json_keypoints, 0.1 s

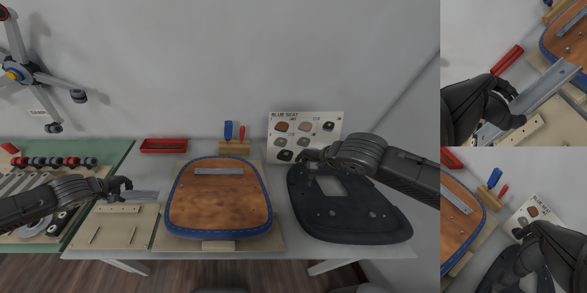R 448 -272 1053, 0 0 -100, 100 0 0, 61, tips 13 -10 103, 13 89 104, 5 37 62, -9 33 56, -18 33 50. L 422 355 945, 0 -1 -100, -100 0 0, 31, tips 13 -17 105, 20 -60 105, 5 -60 105, -9 -36 47, -18 -35 42. Base. Head 0 42. Camera 135 8 1443, 74 0 -67, 0 -100 1
{"right": {"points": [448.3, -271.5, 1173.2, 407.4, -271.9, 1053.4, 488.2, -272.0, 1053.0], "thumb": [12.7, -10.4, 103.3], "index": [12.7, 89.3, 103.7], "middle": [5.3, 36.7, 62.3], "ring": [-8.7, 33.3, 55.9], "little": [-18.2, 32.6, 50.1]}, "left": {"points": [422.3, 356.0, 1065.2, 397.0, 355.4, 945.2, 447.9, 355.3, 945.2], "thumb": [12.7, -16.7, 104.5], "index": [20.1, -60.1, 105.4], "middle": [4.9, -60.3, 105.1], "ring": [-8.9, -35.9, 46.7], "little": [-18.4, -35.3, 42.4]}, "base": [0.0, 0.0, 0.000], "head": [-0.001, 0.732]}

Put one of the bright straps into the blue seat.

{"right": {"points": [449.0, -276.7, 1171.6, 408.0, -276.7, 1051.8, 488.7, -276.8, 1051.4], "thumb": [12.6, -10.5, 103.4], "index": [12.4, 88.6, 104.3], "middle": [5.3, 36.8, 62.3], "ring": [-8.8, 33.4, 55.7], "little": [-18.0, 32.5, 50.6]}, "left": {"points": [423.0, 350.9, 1067.6, 405.0, 351.0, 947.5, 441.3, 350.9, 947.6], "thumb": [14.6, -35.7, 100.2], "index": [19.1, -50.4, 102.9], "middle": [4.6, -52.1, 102.6], "ring": [-9.1, -36.1, 46.4], "little": [-18.1, -35.3, 42.4]}, "base": [9.8, -31.2, 0.000]}
